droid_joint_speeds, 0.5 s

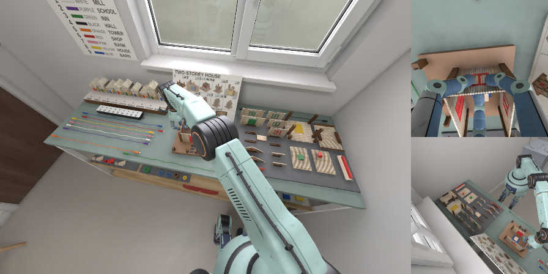R joints -43 65 37 -10 72 77, 493 465 838, 2 -6 -100, 86 -51 5, 22, tips 0 -19 146, 16 9 146, -17 9 147. Torso joints 244. Base. Camera 43 225 1478, 53 11 -84, 21 -98 0

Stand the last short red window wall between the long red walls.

[0.09, -0.31, 0.38, 0.01, -0.08, 0.01, 0.84, 0.000, 0.000, 0.000, 0.000, 0.000, 0.000, 0.000, 0.000, 0.000, 0.000, 0.000, 0.000, 0.000]
